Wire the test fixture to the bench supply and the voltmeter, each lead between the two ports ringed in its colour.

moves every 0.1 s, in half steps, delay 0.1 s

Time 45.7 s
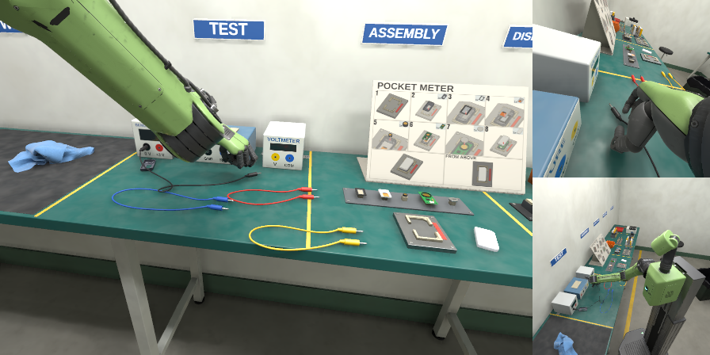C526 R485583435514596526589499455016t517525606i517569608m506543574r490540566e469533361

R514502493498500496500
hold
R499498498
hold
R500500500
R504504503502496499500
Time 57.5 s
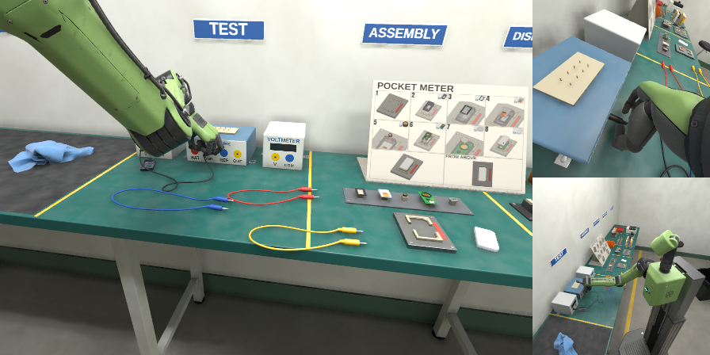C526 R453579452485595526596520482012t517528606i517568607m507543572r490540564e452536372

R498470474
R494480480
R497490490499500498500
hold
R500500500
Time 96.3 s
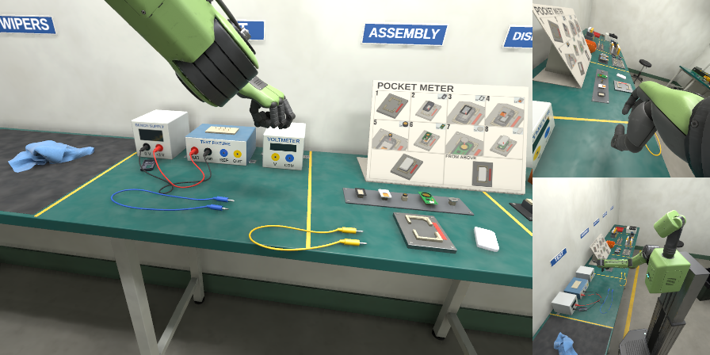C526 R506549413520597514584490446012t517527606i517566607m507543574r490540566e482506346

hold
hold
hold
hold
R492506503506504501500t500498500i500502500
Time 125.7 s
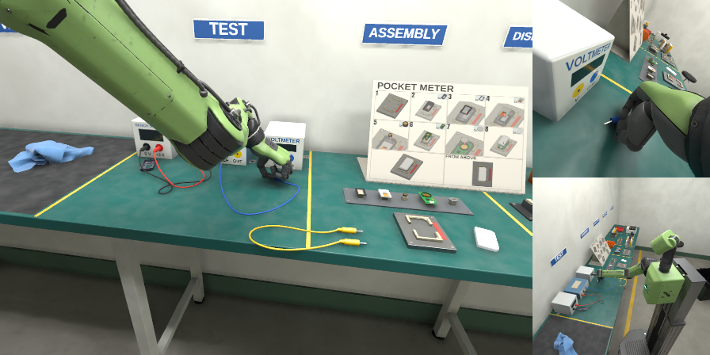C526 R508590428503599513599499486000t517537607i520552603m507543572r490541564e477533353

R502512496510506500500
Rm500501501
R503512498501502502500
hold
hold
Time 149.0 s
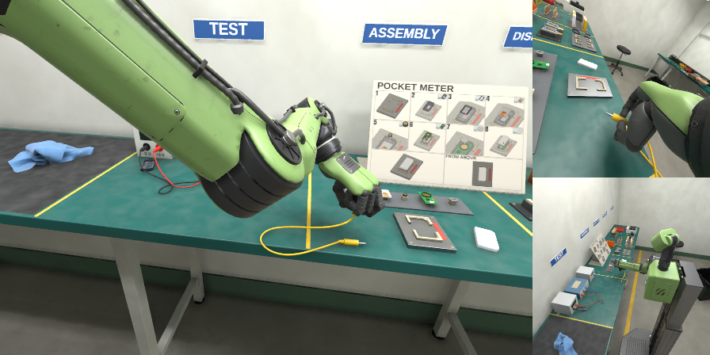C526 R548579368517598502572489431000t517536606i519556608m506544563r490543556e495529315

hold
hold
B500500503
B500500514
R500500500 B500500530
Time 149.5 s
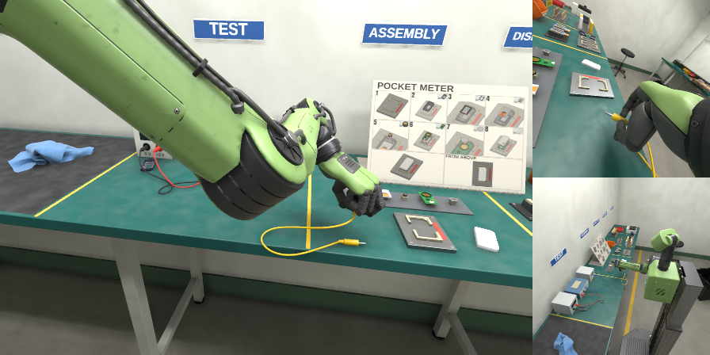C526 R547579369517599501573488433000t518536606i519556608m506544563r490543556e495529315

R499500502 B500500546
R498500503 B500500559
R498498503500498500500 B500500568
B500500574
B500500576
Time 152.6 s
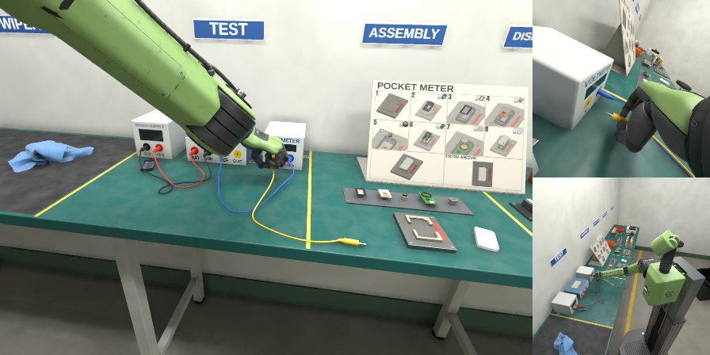C526 R506583433518597518598484487000t518536606i519556608m506544563r490543556e481527355

R502500520499500503500
R502500524502500503500
R504498528502502503500
R506498527502502503500
R505498525502500503500
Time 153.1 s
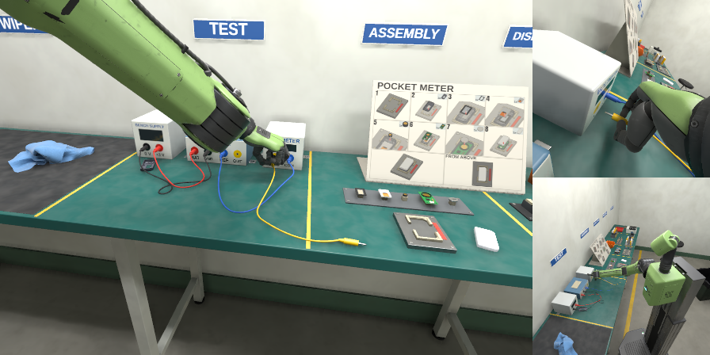C526 R507583439515597519598488486000t518536606i519556608m506544563r490543556e478527360

R502500520502500503500
R502500515
R501500511499500503500
R500498509t503521485i505479482m500501500r500501499
R501500506
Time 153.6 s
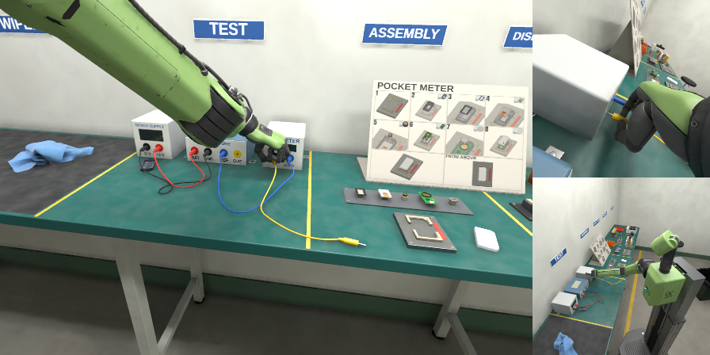C526 R507583443513597519599490486000t518537605i519556608m506544563r490543556e476527363

Rt503520486
hold
hold
R500498504
R501498506
R501498511501500502500
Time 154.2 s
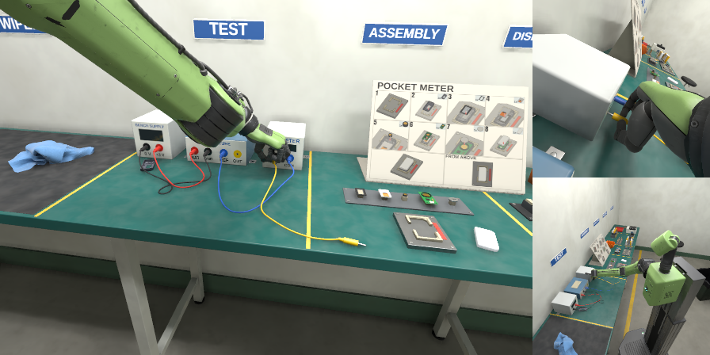C526 R508583443512597519599490486000t518536605i519556608m506545563r490544556e476527364

R500498516
R500498521502500503500
R499500519
R497496520502500503500
R497496523t505520488
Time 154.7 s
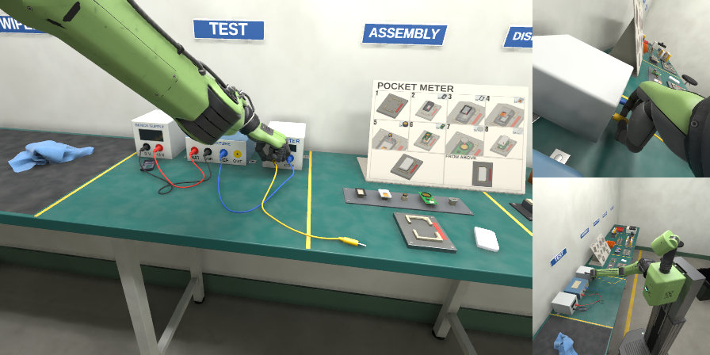C526 R508583445511598519599492486000t516537605i519556608m506545563r490544556e474527366

R496498525502498503500
Rt505520486i505479483
R495496516
R495496516
hold
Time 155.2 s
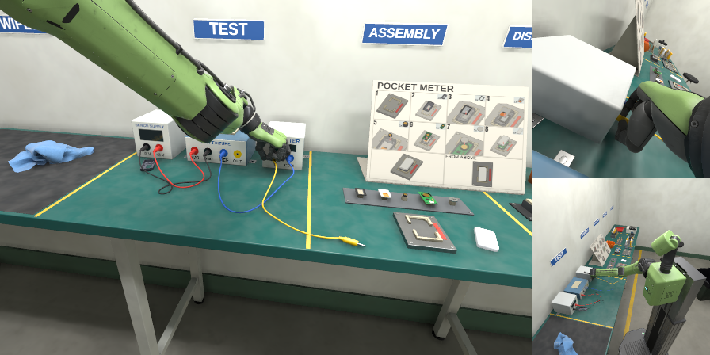C526 R508583446509598520599494485000t516537605i518557608m506545563r490544556e473526368

hold
Rt502511494i502488493
R495498516t500499500i500499500
R496498514t500498500i498500500
R496498509500498500500t501496501i495501499
R498500497497500499500t500495501i499501499
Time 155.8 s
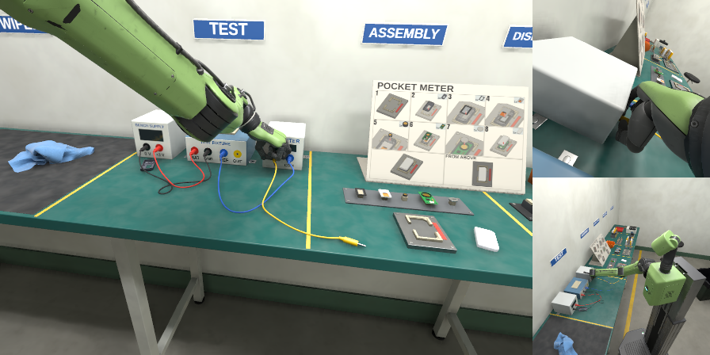C526 R507583448509597520599494486001t516536604i520560609m506545563r490544556e473526368

R500498491499502498500t500492501i499506498m500499503r500499502
R499492487498502497500t501494501i499506498m500499507r500499505
R500484484499502494500i498506499m500498507r500499505
R496470477498504492500i499502500m500499507r500499505
R489462472500508491500i500499501m500500505r500499505
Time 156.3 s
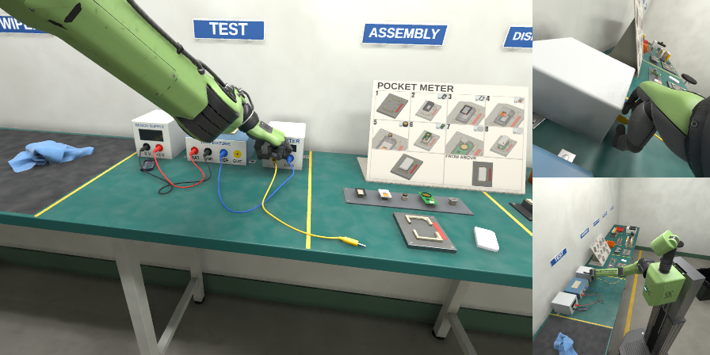C526 R507582446511598519598492485012t516528606i517567607m506544569r490542560e474526367

R473460469503514494500r500499504
R457466469510522497500i500499500r500499503
R439480472516534505500
R427494477521542509500
R427506481522544511500
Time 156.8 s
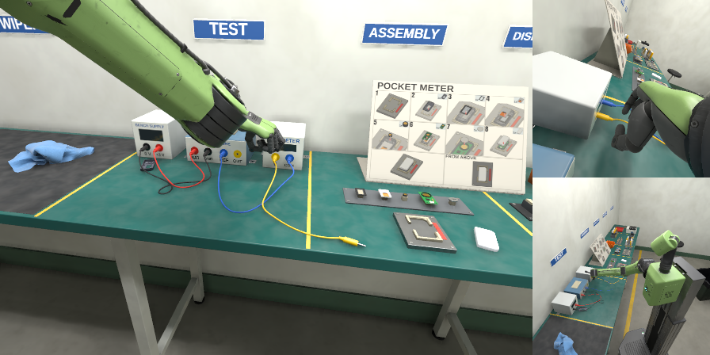C526 R500573439518596523594490468012t517528606i517567608m506544574r490541565e476527362

R434510484519540510500
R449512487514530508500
R466510492508520507500
R482506496504510503500
R493502499501504502500
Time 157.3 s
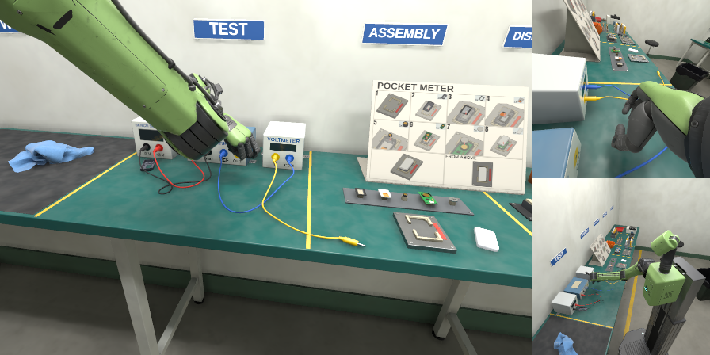C526 R485575435519593532580504441012t517528606i517567608m506544574r490541566e469533363

hold
hold
B500500497
B500500488
B500500473
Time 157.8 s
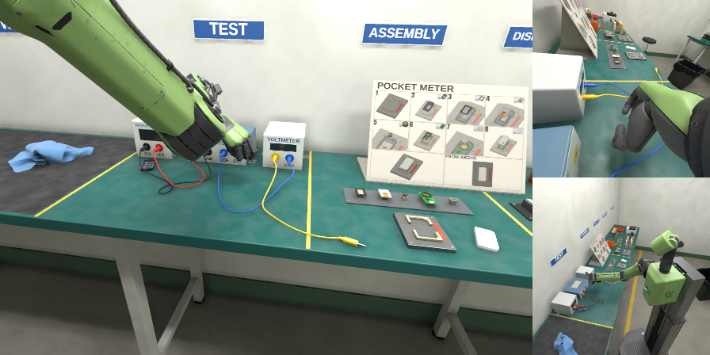C526 R484575435519593532579505439012t517528606i517567608m506544574r490541566e468533363

R503500498 B500500458
B500500446
R503500498500500500500 B500500436
B500500428
B500500422
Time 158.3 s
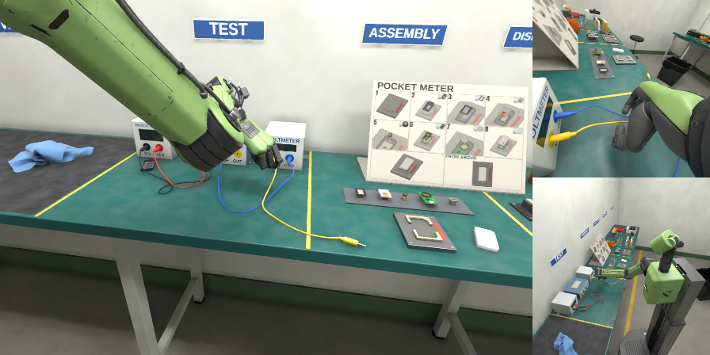C526 R505575419523593528569505428012t517528606i517567608m506544574r490541566e478533350

B500500420
B500500421
B500500425
B500500432
B500500440
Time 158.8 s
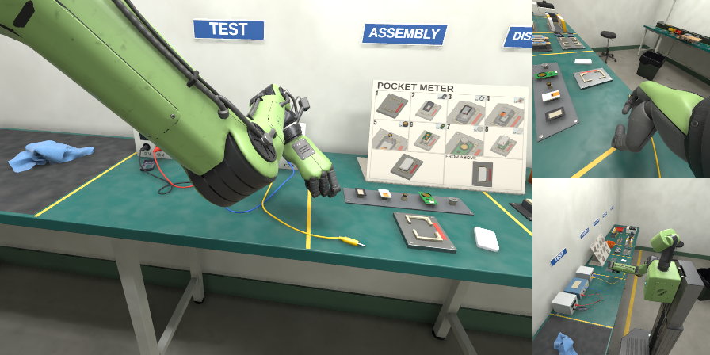C526 R536575379531593520545505411012t517528606i517567608m506544574r490541566e490533320

B500500451
B500500463
R497500501 B500500478
hold
R498498504
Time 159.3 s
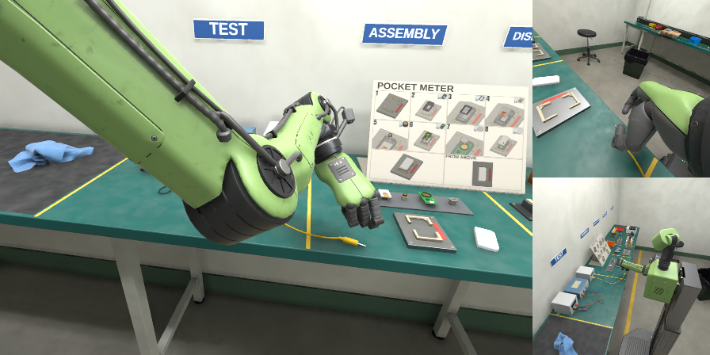C526 R546576358533593516532505405012t517528606i517567608m506544574r490541566e492533308

R499498502
hold
hold
R503500504502506501500
R504502509504512502500
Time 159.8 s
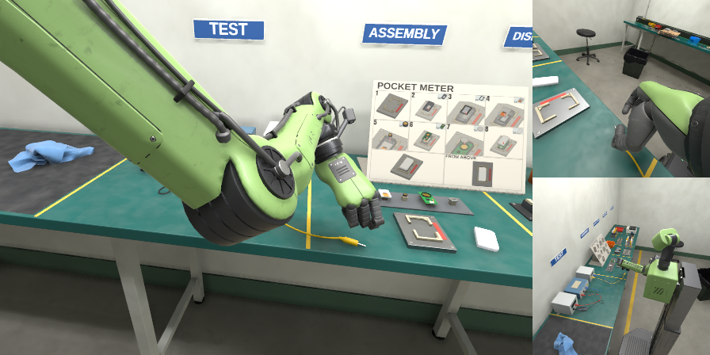C526 R546575359533593516532505405012t517528606i517567608m506544574r490541566e492533309

R505508516504520504500
R506514519504528506500
R499522520503534508500
R492530516499536511500
R481534511496532512500
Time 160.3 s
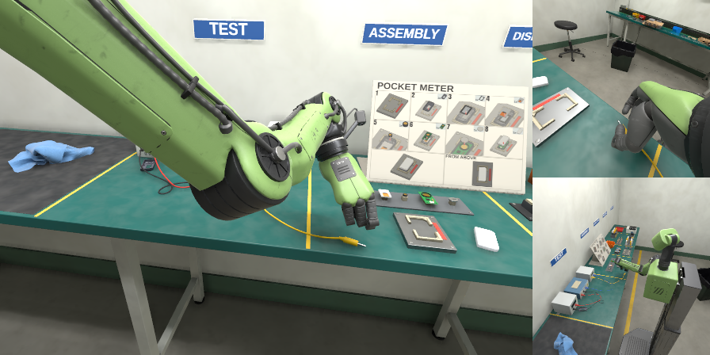C526 R547578363532594512512508401012t517528606i517567608m506544574r490541566e491532319

R479532507494528513500
R480526504496520509500
R486516502496512507500
R491508500
R496502498
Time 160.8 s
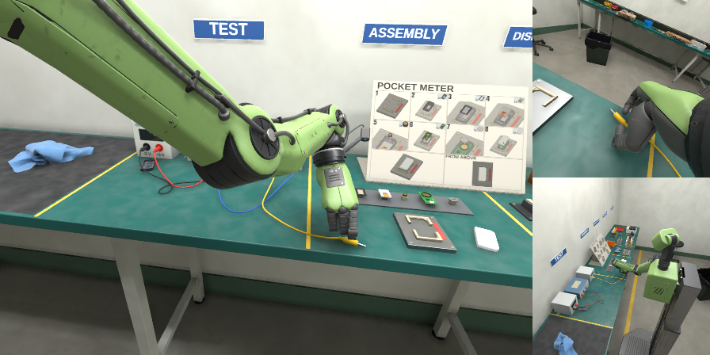C526 R542586364525597502490504401012t517528606i517567608m506544574r490541566e489530331

hold
hold
R502502496499502502500
R501506494496504503500
R501508489496506503500
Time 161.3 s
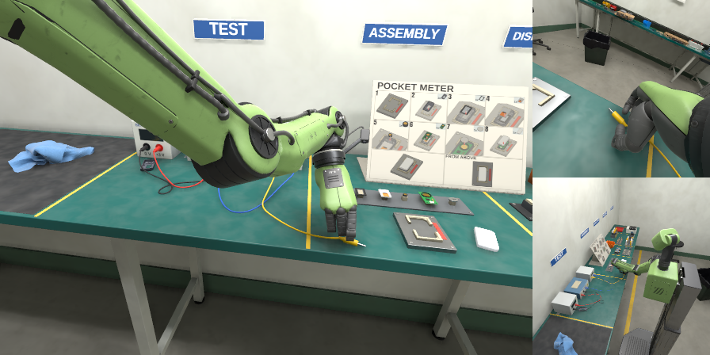C526 R542586363524597501489504401012t517528606i517567608m506544574r490541566e489530331

R499512488496506503500
R499516488496504503500
R500520491498504504500
R500518496
R501514498
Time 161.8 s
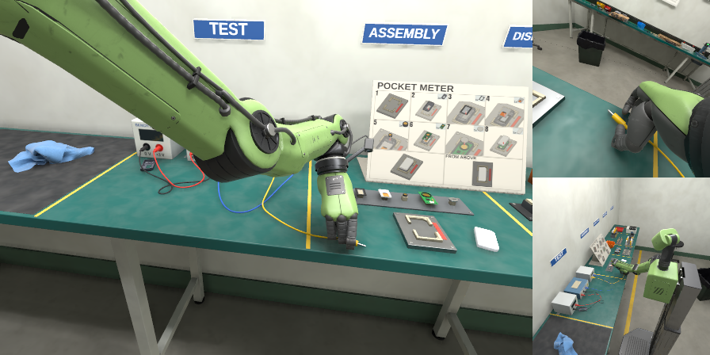C526 R542590361521598497485500401012t517528606i517567608m506544574r490541566e489528333

R498508499
R498506499499500502500
hold
hold
Rt501500501
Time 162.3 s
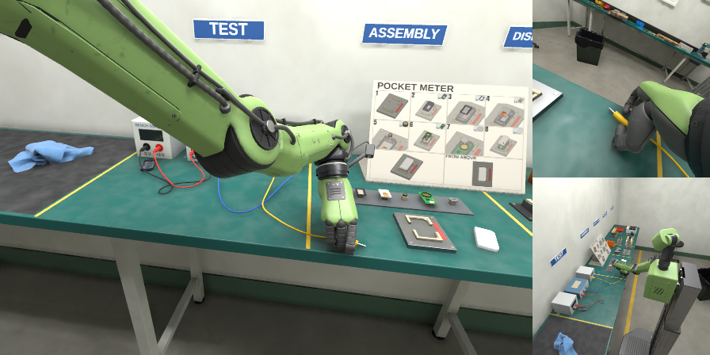C526 R542592360520598497484500401012t517528606i517567608m506544574r490541566e489528334

Rt501499501
Rt501503501i501496500
R500498500t501504500i501495500
Rt500504500
R501498498t500503500i500495500
Ri500495500
R500498500t500502500i500495500
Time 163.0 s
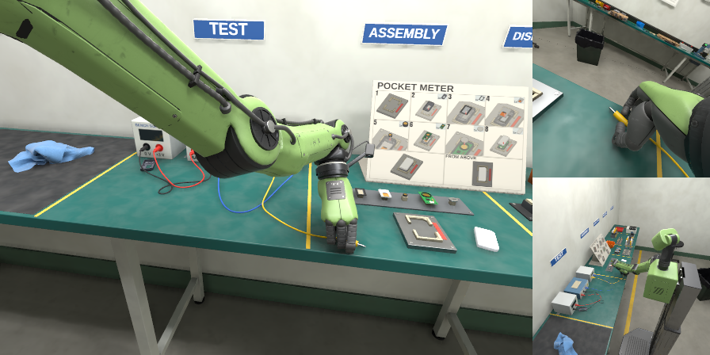C526 R542592360520598497484500401005t518532606i518561608m506544574r490541566e489528334

Ri500499500
Rt501507496i502492496m500500499r500500499
Rt502516490i503484489m500500497r500500497
Rt503522486i505479484
Rt503520488i503481486m500500497r500500497
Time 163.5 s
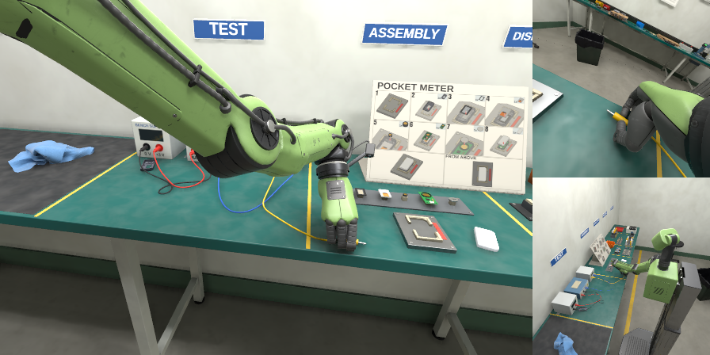C526 R542592360520598497484500401000t517535605i520556607m506544572r490541564e489528334

Rt504521487i504479485m500500497r500500497
Rm500500497
Rm500500497r500500497
Rm500500497
Rt503521486m500500497r500501497
